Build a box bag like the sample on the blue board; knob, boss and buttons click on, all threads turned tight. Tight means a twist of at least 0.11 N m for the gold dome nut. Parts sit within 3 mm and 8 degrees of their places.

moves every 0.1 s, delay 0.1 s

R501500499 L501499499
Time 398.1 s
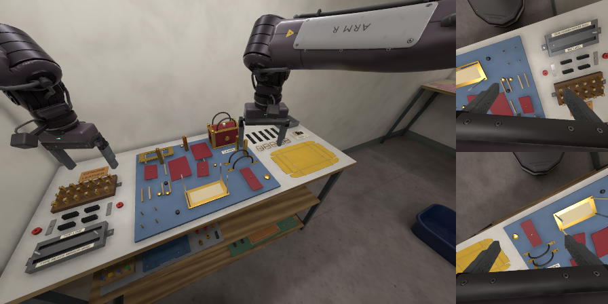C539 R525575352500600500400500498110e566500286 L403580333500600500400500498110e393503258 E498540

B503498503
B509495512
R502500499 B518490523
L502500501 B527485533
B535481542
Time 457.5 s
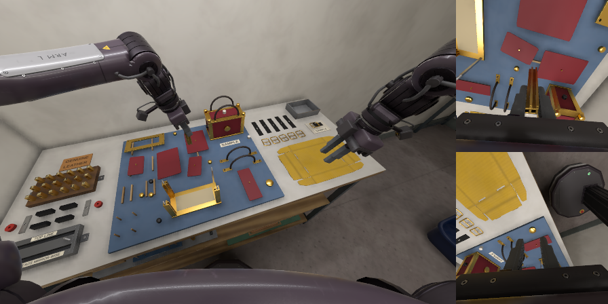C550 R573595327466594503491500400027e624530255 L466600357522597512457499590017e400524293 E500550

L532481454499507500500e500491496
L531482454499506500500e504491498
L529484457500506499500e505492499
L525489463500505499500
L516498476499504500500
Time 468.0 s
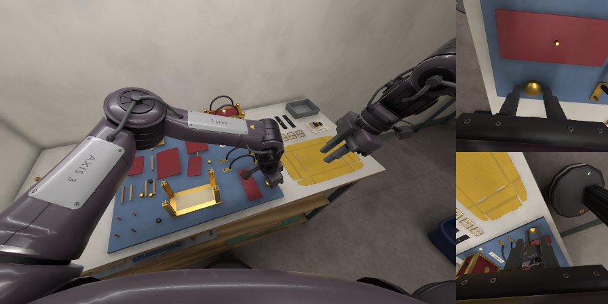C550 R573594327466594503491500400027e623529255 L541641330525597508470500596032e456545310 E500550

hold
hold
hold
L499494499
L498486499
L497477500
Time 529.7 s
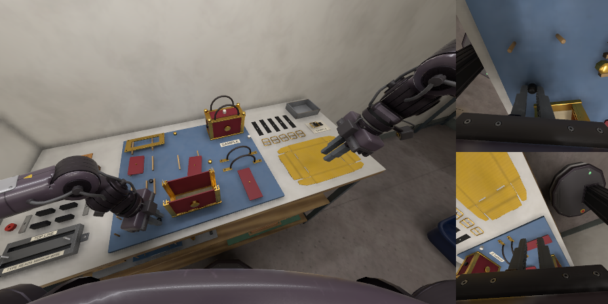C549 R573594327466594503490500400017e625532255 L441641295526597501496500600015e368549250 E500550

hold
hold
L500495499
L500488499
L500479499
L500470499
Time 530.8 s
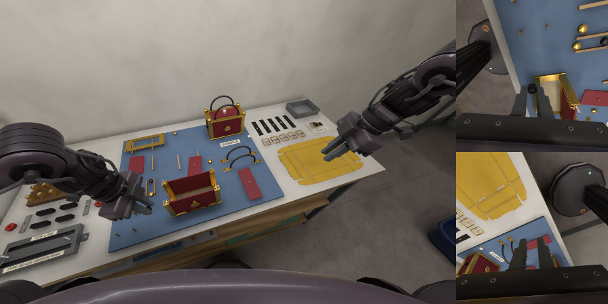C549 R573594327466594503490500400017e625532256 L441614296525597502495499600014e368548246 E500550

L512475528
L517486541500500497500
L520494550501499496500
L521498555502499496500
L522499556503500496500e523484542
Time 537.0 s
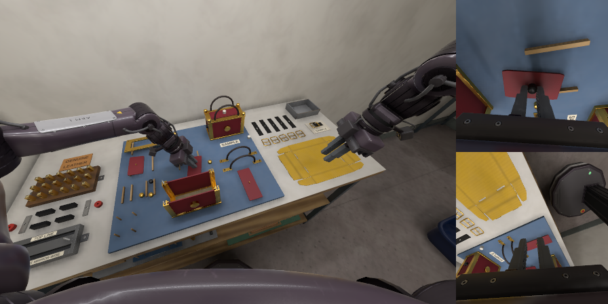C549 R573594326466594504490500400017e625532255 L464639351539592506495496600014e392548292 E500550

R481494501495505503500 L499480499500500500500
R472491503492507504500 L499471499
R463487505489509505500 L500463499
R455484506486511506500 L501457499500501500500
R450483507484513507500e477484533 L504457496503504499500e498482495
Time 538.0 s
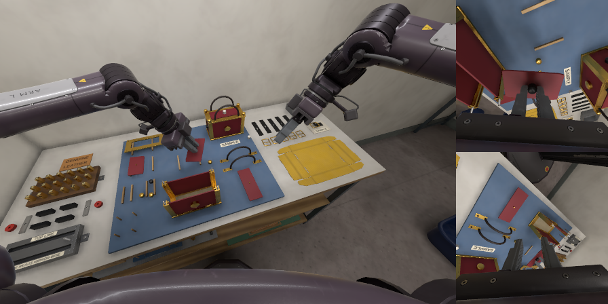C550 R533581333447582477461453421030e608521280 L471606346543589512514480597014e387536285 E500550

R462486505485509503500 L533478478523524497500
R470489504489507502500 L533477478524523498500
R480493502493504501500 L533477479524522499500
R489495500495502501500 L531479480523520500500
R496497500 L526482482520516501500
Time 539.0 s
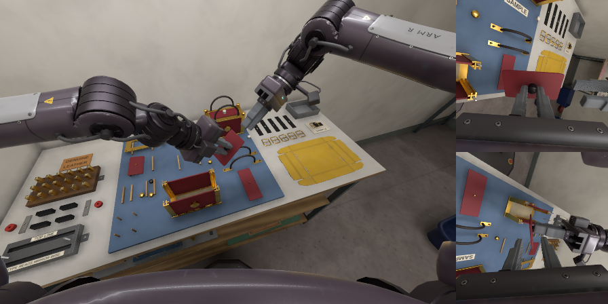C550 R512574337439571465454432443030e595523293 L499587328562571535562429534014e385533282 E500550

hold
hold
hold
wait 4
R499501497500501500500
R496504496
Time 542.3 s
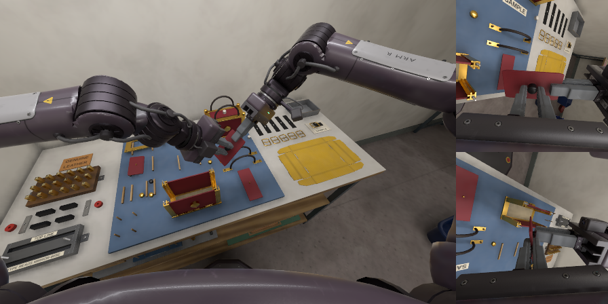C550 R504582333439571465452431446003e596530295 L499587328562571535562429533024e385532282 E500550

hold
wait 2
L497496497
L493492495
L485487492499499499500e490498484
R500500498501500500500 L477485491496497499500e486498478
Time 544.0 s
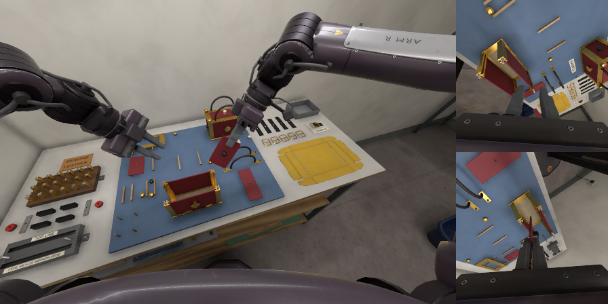C549 R499584329455585474505474404003e588516294 L443590327543589512519478596025e371539258 E500550

R494500493519469500500 L459508501486483505500e503492504
R494500493518468499500 L468506500489486505500e503489504
R495501492517468498500 L479504499493490504500e503489503
R495500492516468498500 L488501500496495503500e503490504
R494500492515467497500 L495500500498498502500e502494504
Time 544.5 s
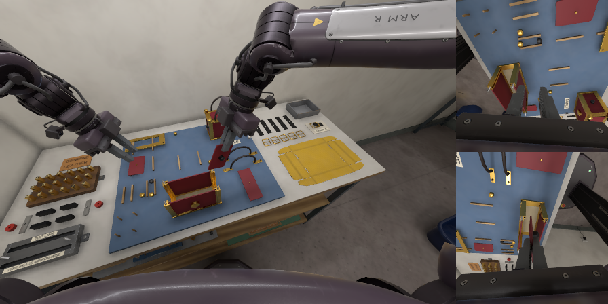C550 R495585325471594483561505421003e578505291 L425594328535594503493499600025e372535258 E500550

R494501493514467496500 Le501498503
R494500493512466496500
R494500493511466495500
R494500493510466495500
R495500493509466494500e470483486
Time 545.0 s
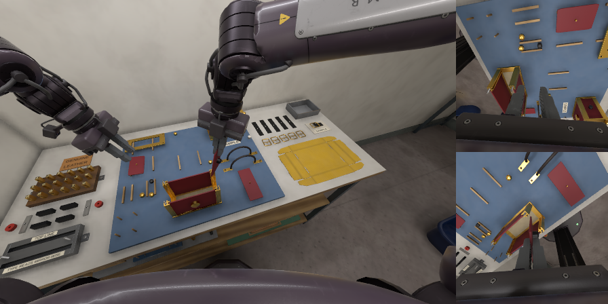C549 R491585322487599492597511477003e564495286 L424594328534594502492500600025e373535258 E500550

R495501493507467494500
R496503494506471494500
R497508496504480496500
R499512497502490498500
R501511498500496499500
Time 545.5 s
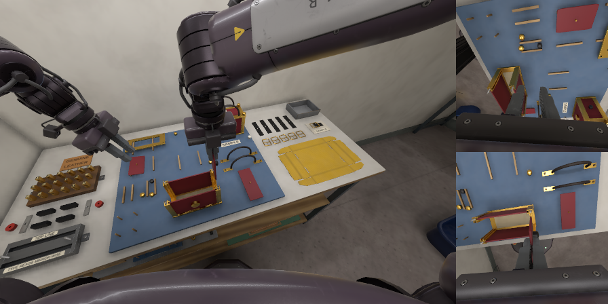C549 R489587320499600500596501526003e554490281 L425594328534594502492500600025e373535259 E500550

R502508499
R501504499
hold
hold
L501499498
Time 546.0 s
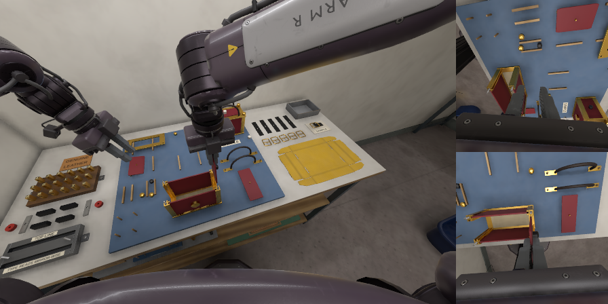C549 R488591320500600500595500530003e552491283 L424594328534594502492500600025e373535258 E500550

hold
hold
R502499500 L502499499
L503499499
R502499499
hold
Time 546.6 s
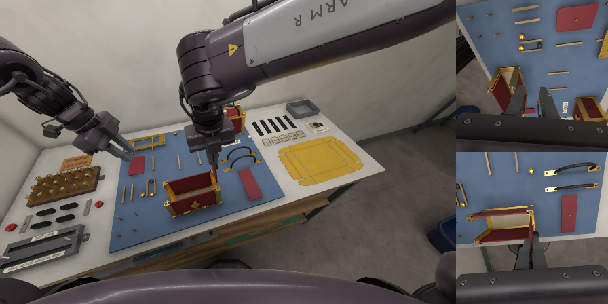C549 R489591320500600500595500530003e552491283 L425594328534594502492500600025e373535259 E500550

L501499498
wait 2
R501501499501500500500
R501503499
R501504498502500501500
R501504498
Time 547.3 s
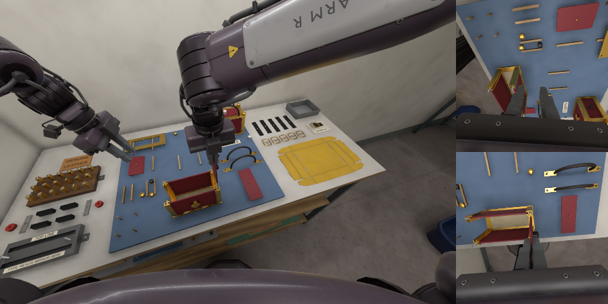C549 R489592320500600501595500530003e553492283 L425594328534594502492500600025e373535258 E500550

R501504498502500501500
R501505499
R501505499
R502505499
R502505499
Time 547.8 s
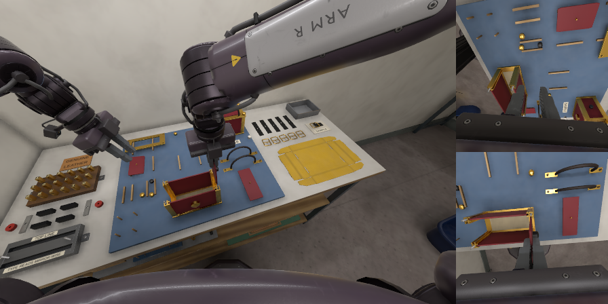C549 R489595320499600503595500530003e553493284 L425594328534594502492500600025e373535259 E500550

R501504499
R501499499
R501499499
hold
hold
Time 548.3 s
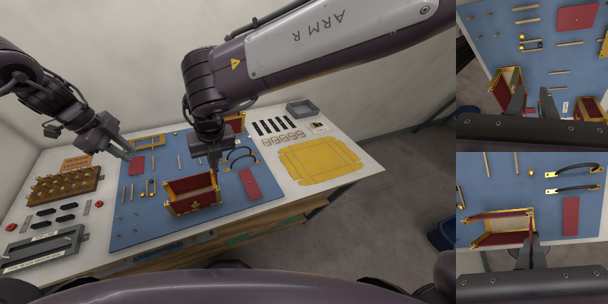C549 R489596320499600503595500530003e553493284 L425594328534594502492500600025e373535259 E500550

hold
hold
hold
R501498498
hold
hold
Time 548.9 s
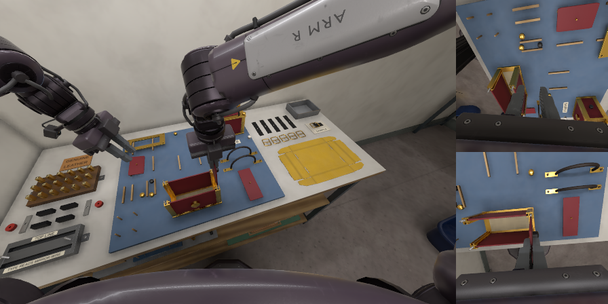C549 R489596320499600503595500530003e553493284 L425594328534594502492500600025e373535258 E500550

R500500499
R500502499
R501504499
R501505499
R501499499
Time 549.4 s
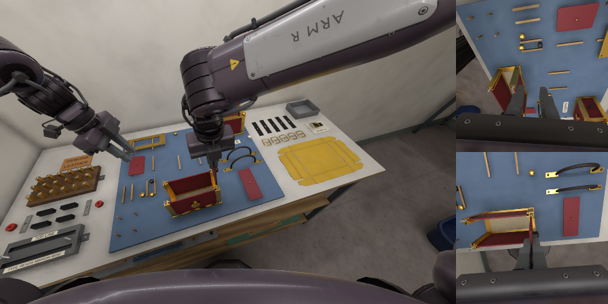C549 R488596320499600504596500530003e553493285 L425594328534594502492500600025e373535259 E500550

hold
hold
hold
hold
hold
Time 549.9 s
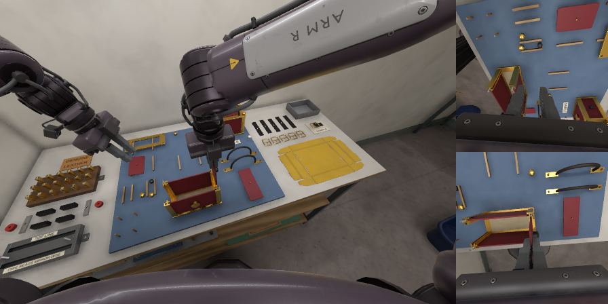C549 R488596320499600503595500530003e553493284 L425594328534594502492500600025e373535258 E500550

hold
R502499499
R502498499
R502498499
R503500499
R503503499
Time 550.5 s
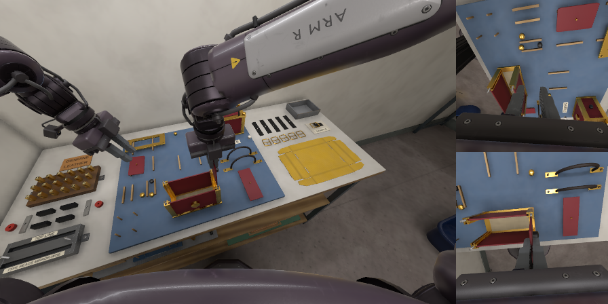C549 R488595320499600503595500530003e553493284 L425594328534594502492500600025e373535258 E500550

R501504499
R501505498
R501499499500500500500
hold
hold
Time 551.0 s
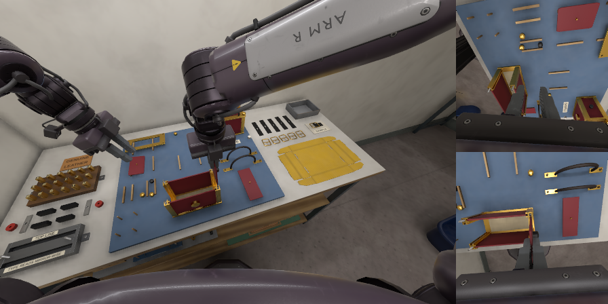C549 R489596320499600504596500530003e553493285 L425594328534594502492500600025e373535259 E500550

hold
hold
hold
R501498498
R501495499
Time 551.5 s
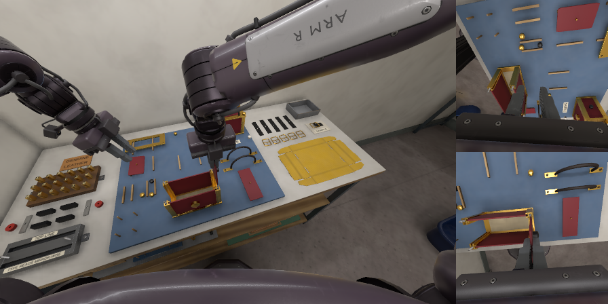C549 R489596320499600503596500530003e553493284 L425594328534594502492500600025e373535259 E500550

R501491499
R501489498
R501491498
R501494499
hold
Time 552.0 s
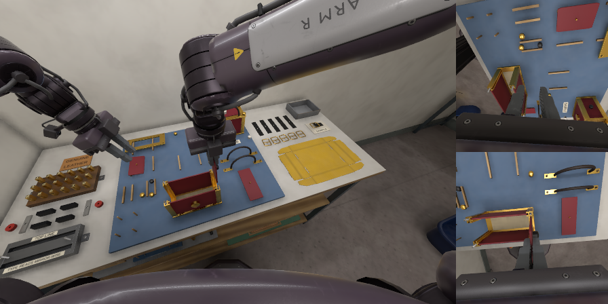C549 R489592320499600504596500530003e554492283 L425594328534594502492500600025e373535259 E500550

hold
hold
hold
R502501498
R501502498
R501504499
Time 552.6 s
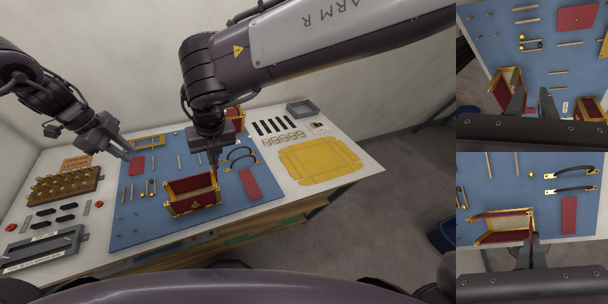C549 R489592320499600503596500530003e554492283 L425594328534594502492500600025e373535259 E500550

R501505499
R501505499
R501504499
R501504498
R501505498
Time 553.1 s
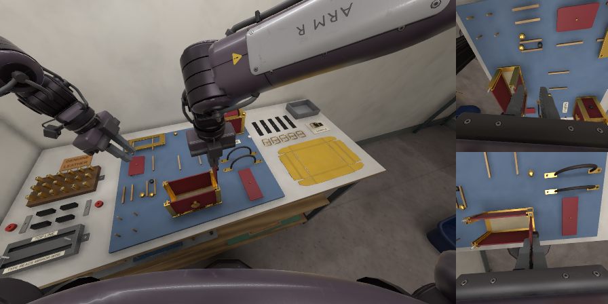C549 R489594320499600503596500530003e554493284 L425594328534594502492500600025e373535258 E500550

R501505499
R501505499
R501505498
R501499499
hold
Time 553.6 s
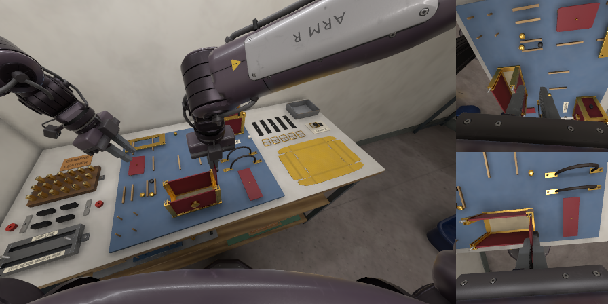C549 R488596320499600504596500529003e553493285 L425594328534594502492500600025e373535259 E500550

hold
hold
hold
hold
hold
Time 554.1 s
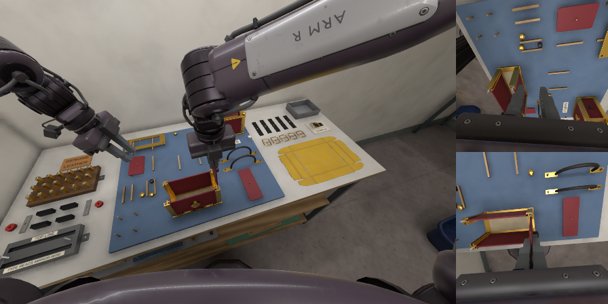C549 R489596320499600503596500530003e553493285 L425594328534594502492500600025e373535259 E500550

R501498499
hold
R501499498
R500500498
R500502498
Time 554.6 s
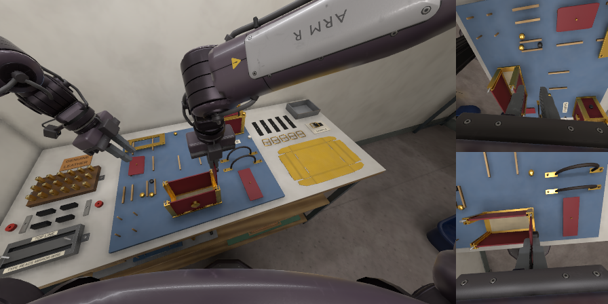C549 R489596320499600503596500530003e553493285 L425594328534594502492500600025e373535258 E500550

R501504499
R502505499
R501499499
hold
R501500500
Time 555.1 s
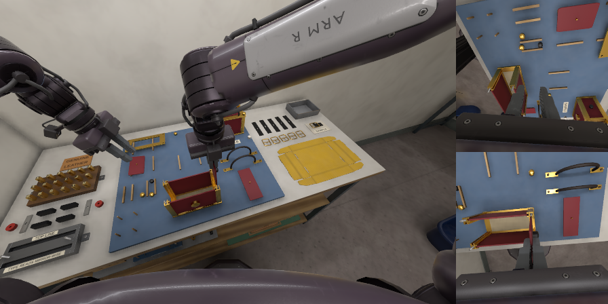C549 R488596320499600503596500530003e553493285 L425594328534594502492500600025e373535259 E500550

hold
hold
hold
hold
R502499499
R502498499
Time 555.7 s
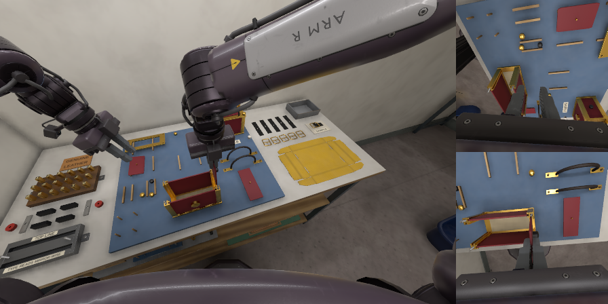C549 R488596320499600504596500530003e553493285 L425594328534594502492500600025e373535259 E500550

R502498499
R503500499
R502502499
R501504499
R501505499
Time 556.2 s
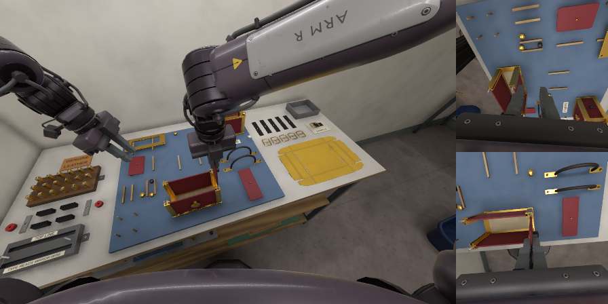C549 R489596320499600504596500529003e553493285 L425594328534594502492500600025e373535259 E500550

R501499499
hold
hold
hold
hold
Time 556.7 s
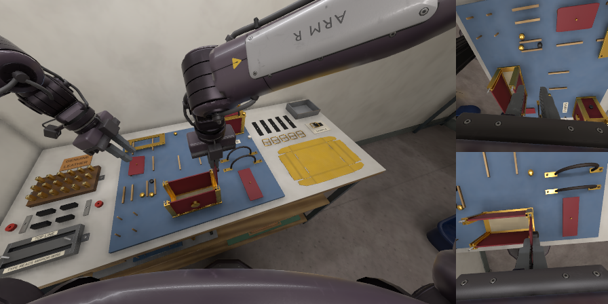C550 R489596320499600503596500530003e554493285 L425594328534594502492501600025e373535258 E500550

hold
hold
R501498498
hold
R501499497
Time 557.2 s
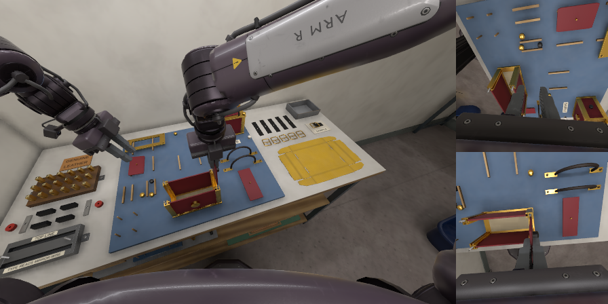C549 R489595320499600503596500530003e554493285 L425594328534594502492500600025e373535258 E500550

R501500496
R501502497
R502504498
R502505499
R501504499
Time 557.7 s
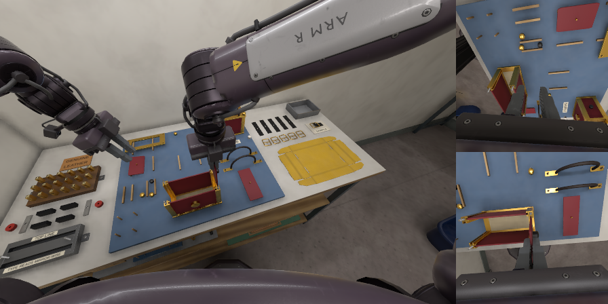C549 R489597319499600503596500530003e554494286 L425594328534594502492500600025e373535259 E500550

R501503499
hold
R501500498
hold
hold
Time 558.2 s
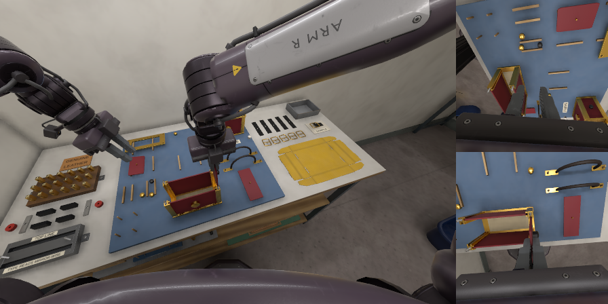C549 R489598319499600503596500530003e554494286 L425594328534594502492500600025e373535258 E500550

R501502499
R501505499
R501510499
R501515499
R501521499
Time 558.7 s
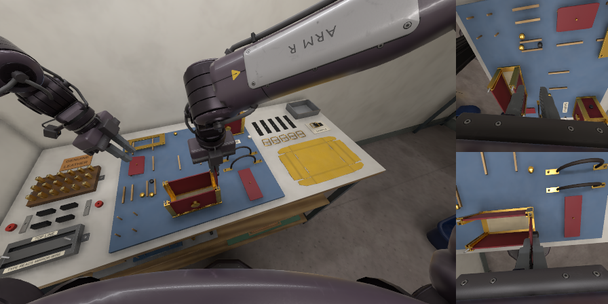C549 R489602319499600503596500530003e553496288 L425594328534594502492500600025e373535259 E500550

R501525499500500500500
R501527499
R501526499
R501521499e491510508
R502517498
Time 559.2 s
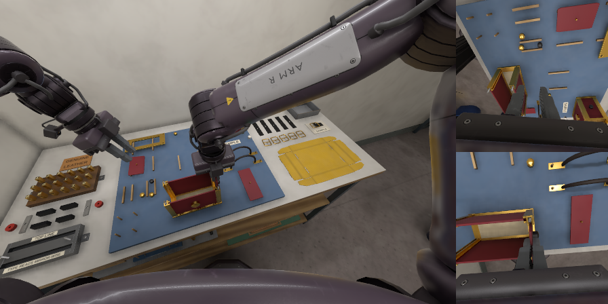C550 R489616319499600503596500530003e549503294 L425594328534594502492500600025e373535258 E500550

R502511498
R501507498
hold
R502501498500500500514
hold
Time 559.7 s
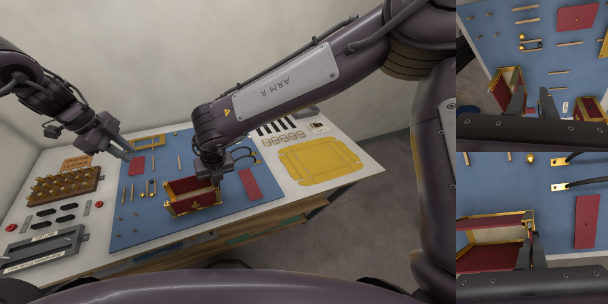C549 R489620319499600503596500530003e548505295 L425594328534594502492500600025e373535258 E500550

hold
hold
hold
hold
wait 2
R501494499 L500503499500499500500
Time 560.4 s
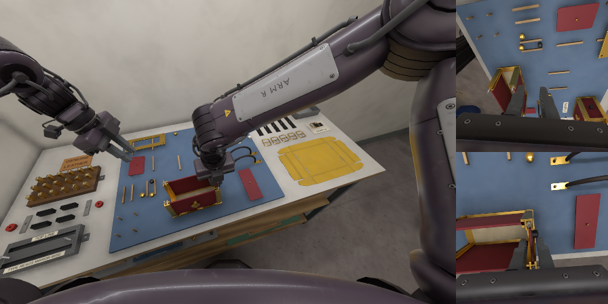C549 R489621319499600503596500530017e548505295 L425594328534594502492500600025e373535258 E500550

R501488499 L500508500500498499500
R501480498 L498517500501497498500
R504474498500502501500 L497525501501496498500
R514474499500508502500 L495535501501494497500
R526478501500516503500 L494542502502492495500
